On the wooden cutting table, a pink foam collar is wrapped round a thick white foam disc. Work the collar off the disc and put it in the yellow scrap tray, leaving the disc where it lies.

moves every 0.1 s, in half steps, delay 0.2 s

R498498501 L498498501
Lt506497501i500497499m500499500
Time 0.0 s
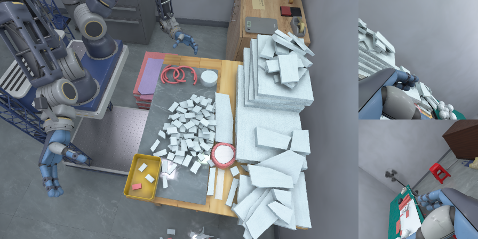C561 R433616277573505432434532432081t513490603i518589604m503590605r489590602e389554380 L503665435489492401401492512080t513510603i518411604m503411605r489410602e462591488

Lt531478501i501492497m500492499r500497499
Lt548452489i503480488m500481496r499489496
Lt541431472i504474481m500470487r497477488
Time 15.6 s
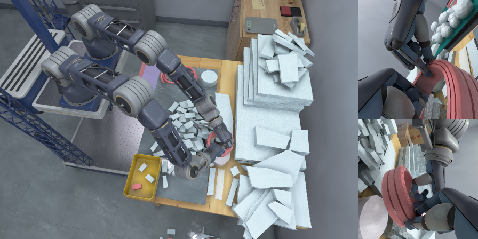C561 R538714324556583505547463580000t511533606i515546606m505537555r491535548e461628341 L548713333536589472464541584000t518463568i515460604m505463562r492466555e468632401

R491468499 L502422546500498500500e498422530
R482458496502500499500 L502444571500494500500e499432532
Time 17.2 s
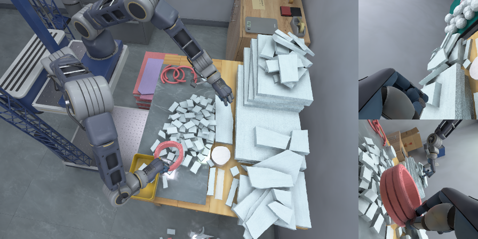C561 R475702302553584511553457573000t511533606i515546606m505537555r491535548e436607323 L547691373538589476455541579000t518463568i515460604m505463562r492466555e466600418

R408506469504502501500
R423506475504502501500
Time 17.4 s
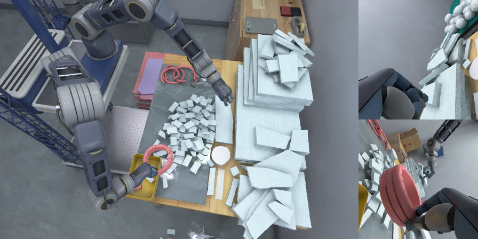C561 R464703299553584512554455571000t511533606i515545606m505537555r491535548e431608319 L547691373538589476455541579000t518463568i515460604m505463562r492466555e466600418

R442504481
R458502485503500501500
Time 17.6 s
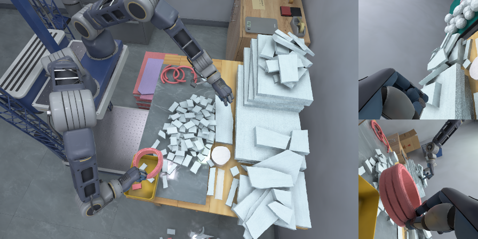C561 R456704296553584513555454570000t511533606i515545606m505537555r491535548e427610315 L547691373538589476455541579000t518463568i515460604m505463562r492466555e466600418

R476500494
hold
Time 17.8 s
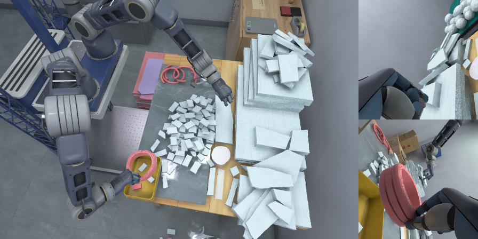C561 R451704294553584514555454570000t511533606i515545606m505537555r491535548e425611314 L547691373538589476455541579000t518463568i515460604m505463562r492466555e466600418

hold
hold
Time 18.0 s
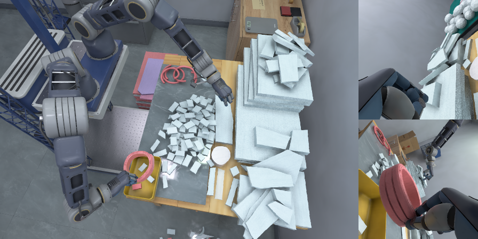C561 R450704294553584514555454570000t511533606i515545606m505537555r491535548e424611313 L547691373538589476455541579000t518463568i515460604m505463562r492466555e466600418

hold
hold
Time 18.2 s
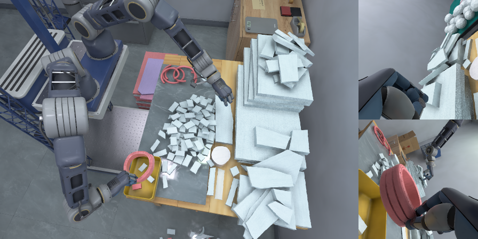C561 R450704294553584514555454570000t511533606i515545606m505537555r491535548e424611313 L547691373538589476455541579000t518463568i515460604m505463562r492466555e466600418

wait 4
R498516501
R500536500
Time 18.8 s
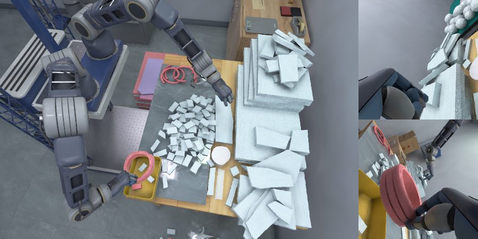C561 R450704294553584514555454570000t511533606i515545606m505537555r491535548e424611313 L547691373538589476455541579000t518463568i515460604m505463562r492466555e466600418

R500552500
R500558500
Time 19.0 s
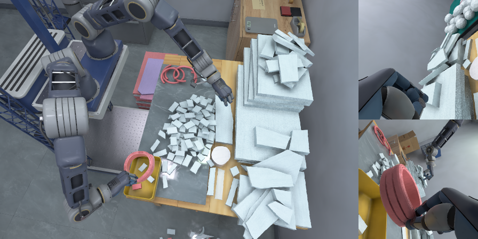C561 R450707294553584514555454569000t511533606i515545606m505537555r491535548e424615312 L547691373538589476455541579000t518463568i515460604m505463562r492466555e466600418

R498562501
R499560503
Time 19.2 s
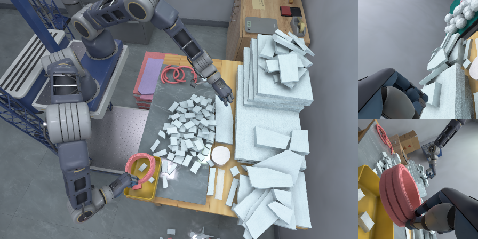C561 R450713294553584514555454569000t511533606i515545606m505537555r491535548e425620310 L547691373538589476455541579000t518463568i515460604m505463562r492466555e466600418

R499554503
R498546501
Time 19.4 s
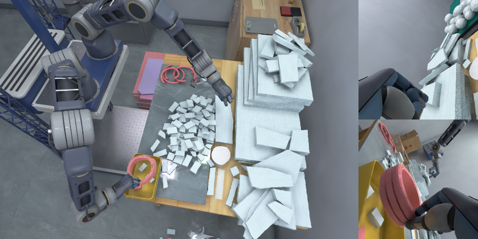C561 R450720294553584514555454570000t511533606i515545606m505537555r491535548e424626309 L547691373538589476455541579000t518463568i515460604m505463562r492466555e466600418

R498534501
R498524501
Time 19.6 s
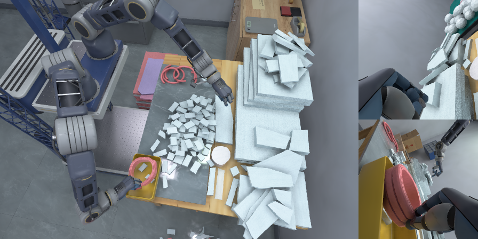C561 R450726294553584514555454569000t511533606i515545606m505537555r491535548e424630308 L547691373538589476455541579000t518463568i515460604m505463562r492466555e466600418

R499512503
hold
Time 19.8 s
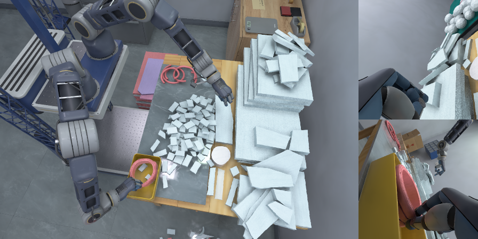C561 R450729294553584514555454570000t511533606i515545606m505537555r491535548e424633307 L547691373538589476455541579000t518463568i515460604m505463562r492466555e466600418

hold
R498498501
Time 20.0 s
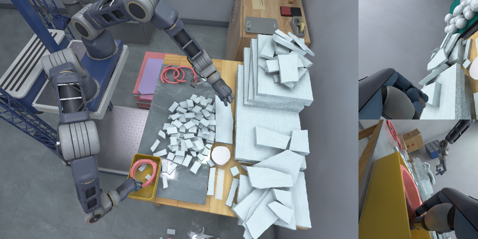C561 R450730294553584514555454570000t511533606i515545606m505537555r491535548e424634307 L547691373538589476455541579000t518463568i515460604m505463562r492466555e466600418

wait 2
R498500501
R499502503t502506498i500495498m500500502r500500502
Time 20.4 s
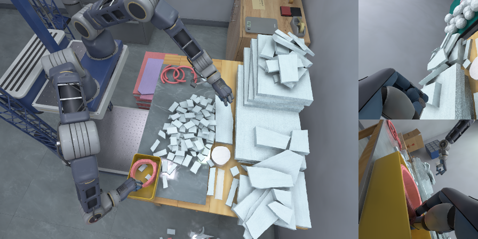C561 R450731294553584514555454570000t511533606i515545606m505537555r491535548e424634307 L547691373538589476455541579000t518463568i515460604m505463562r492466555e466600418

R499502503t501492500i498510501m500500505r500499505
Rt502487498i498518500m500499507r500498506
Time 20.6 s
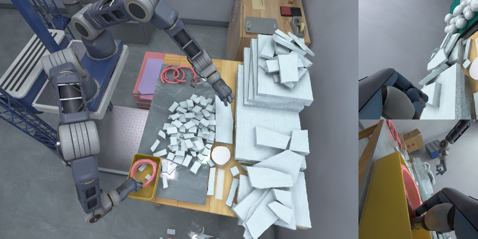C561 R450731294553584514555454570000t511532606i514545606m505537555r491535549e424634307 L547691373538589476455541579000t518463568i515460604m505463562r492466555e466600418

Rt501484498i498519499r500499505
Ri500514497
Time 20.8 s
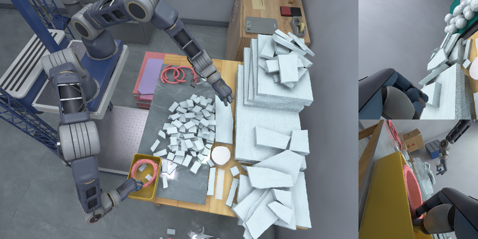C561 R450731294553584514555454570006t512526606i513553608m505537560r492534553e424634307 L547691373538589476455541579000t518463568i515460604m505463562r492466555e466600418

R498498501t500493499i500505498
R498494501t500498500
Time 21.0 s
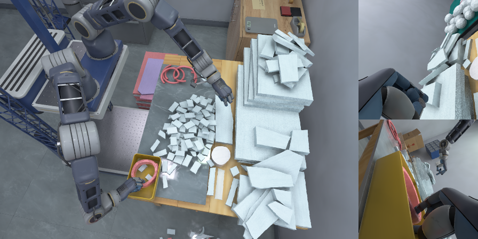C561 R450731294553584514555454570021t513517605i513563605m505536562r491534555e424634307 L547691373538589476455541579000t518463568i515460604m505463562r492466555e466600418

R498482501
R498466501
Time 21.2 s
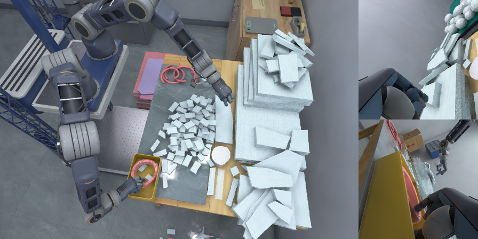C561 R450731294553584514555454570023t512515604i513564605m505536562r491534556e424634307 L547691373538589476455541579000t518463568i515460604m505463562r492466555e466600418

R498444494i500499501
R496426489
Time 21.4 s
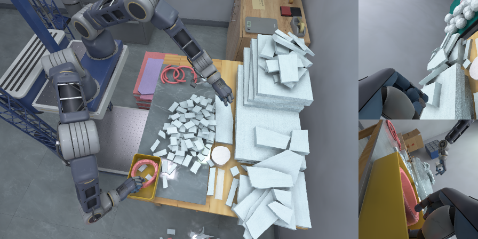C561 R450728294553584514555454569023t512515605i513564605m505536562r491534556e424631307 L547691373538589476455541579000t518463568i515460604m505463562r492466555e466600418

R494412479
R494408470
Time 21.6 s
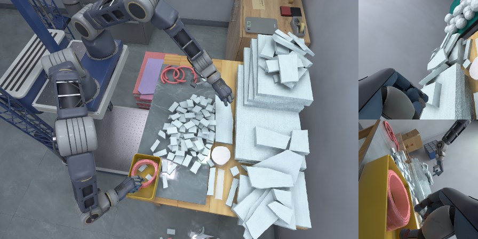C561 R450720292553584514555454570023t512515605i513564606m505536562r491534556e424625309 L547691373538589476455541579000t518463568i515460604m505463562r492466555e466600418

R493418464
R491436463
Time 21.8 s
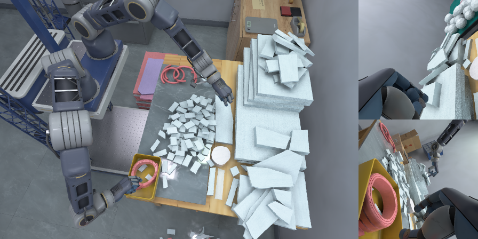C561 R450710289553584514555454570023t512515605i513564606m505536562r491534556e423618310 L547691373538589476455541579000t518463568i515460604m505463562r492466555e466600418

R493454469
R496466476
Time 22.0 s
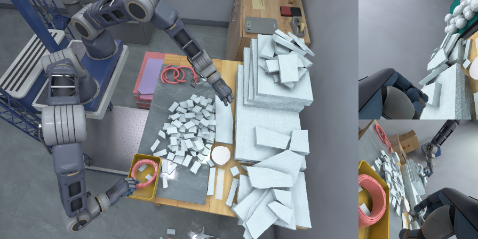C561 R449703285553584514555454570023t512515605i513563606m505536562r491534556e421615310 L547691373538589476455541579000t518463568i515460604m505463562r492466555e466600418

R495482487
hold
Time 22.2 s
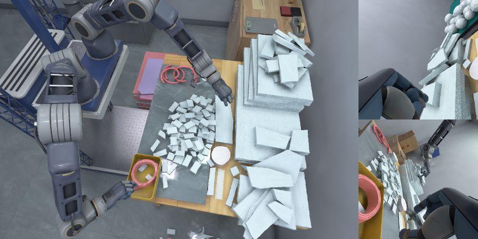C561 R448700282553584514555454570023t512515605i513563606m505536562r491534556e420614310 L547691373538589476455541579000t518463568i515460604m505463562r492466555e466600418

R498498501
hold
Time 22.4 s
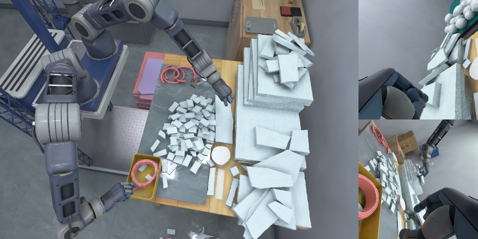C561 R448699281553584514555454570023t512515605i513563606m505536562r491534556e420614310 L547691373538589476455541579000t518463568i515460604m505463562r492466555e466600418

hold
hold
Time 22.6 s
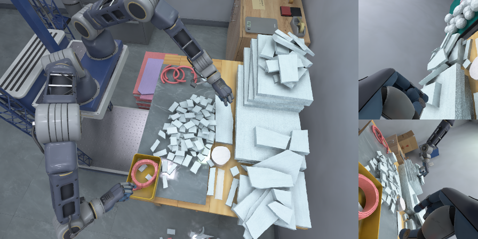C561 R448699281553584514555454569023t512515605i513563606m505536562r491534556e420614310 L547691373538589476455541579000t518463568i515460604m505463562r492466555e466600418

hold
hold
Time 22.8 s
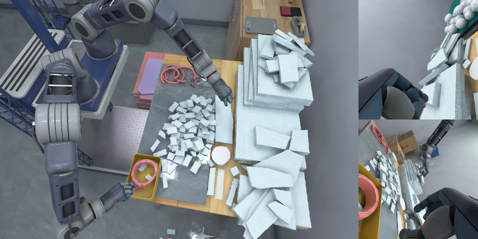C561 R448699281553584514555454569023t512515605i513563606m505536562r491534556e420614310 L547691373538589476455541579000t518463568i515460604m505463562r492466555e466600418

hold
hold
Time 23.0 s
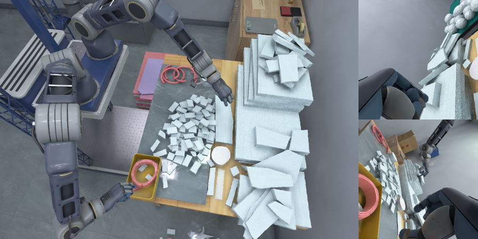C561 R448699281553584514555454570023t512515605i513563606m505536562r491534556e420614310 L547691373538589476455541579000t518463568i515460604m505463562r492466555e466600418

hold
hold
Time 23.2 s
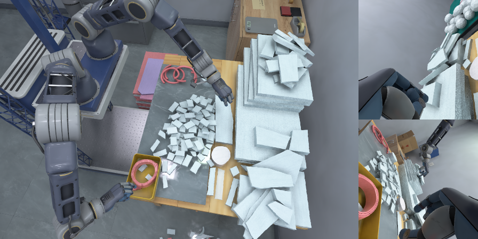C561 R448699281553584514555454570023t512515605i513563606m505536562r491534556e420614310 L547691373538589476455541579000t518463568i515460604m505463562r492466555e466600418

hold
hold
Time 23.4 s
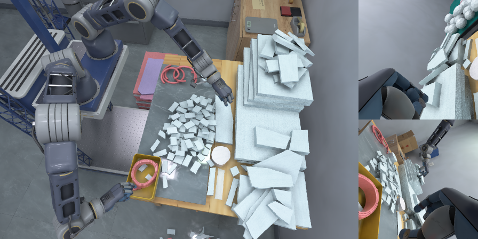C561 R448699281553584514555454570023t512515605i513563606m505536562r491534556e420614310 L547691373538589476455541579000t518463568i515460604m505463562r492466555e466600418

hold
hold
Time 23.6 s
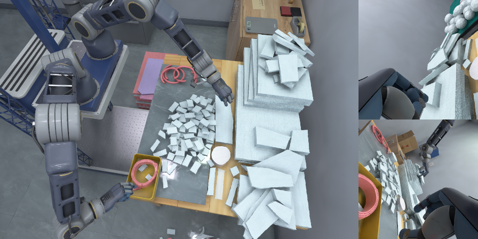C561 R448699281553584514555454570023t512515605i513563606m505536562r491534556e420614310 L547691373538589476455541579000t518463568i515460604m505463562r492466555e466600418

hold
hold
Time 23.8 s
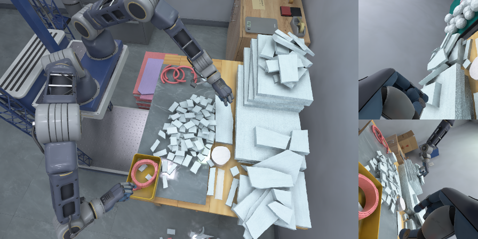C561 R448699281553584514555454570023t512515605i513563606m505536562r491534556e420614310 L547691373538589476455541579000t518463568i515460604m505463562r492466555e466600418

done
